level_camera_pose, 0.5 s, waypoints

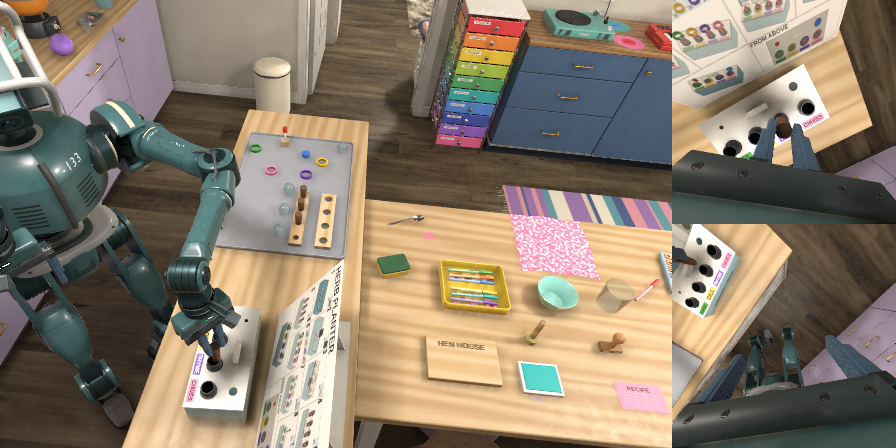R -491 706 460, 0 100 0, -67 0 -74, 110. L -193 895 480, 12 98 -13, -69 -1 -72, 21. Base. Camera 1084, 5 72 69, 100 -7 0
R377676365500600500433500426110 L452724370512598487431499428021 B500500500

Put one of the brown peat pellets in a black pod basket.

R377677365500600500433500426110 L448728357512598485427499431018
